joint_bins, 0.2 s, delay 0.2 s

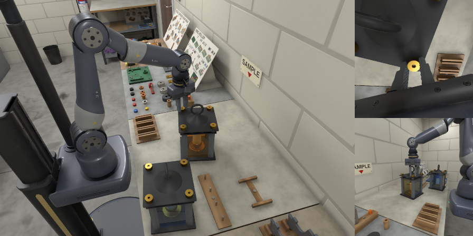R joints -15 21 93 0 66 85, 445 104 1053, 0 0 -100, -94 -34 0, 24. Torso joints 535. Base. Camera 257 -685 1652, 16 76 -63, 97 -24 -5

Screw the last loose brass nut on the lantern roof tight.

128 128 128 128 128 220 1 128 128 128 128
